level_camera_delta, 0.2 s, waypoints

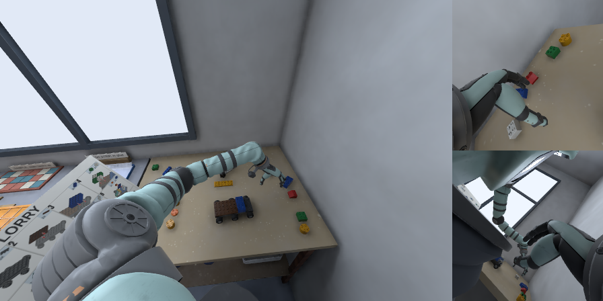R 183 466 -29, -44 50 74, -25 -87 43, 35, tips 13 16 104, 18 63 106, 4 64 105. L 175 555 437, 0 100 0, -99 0 11, 74, tips 13 4 104, 20 -82 105, 6 -82 105. Base. Head 40 35. Camera 623, -3 63 78, 100 5 0

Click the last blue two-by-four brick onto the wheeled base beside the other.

R500500500500500500499t500500500i500500500 L530506516501470500499t500501500i500500500m500500500 B500500500
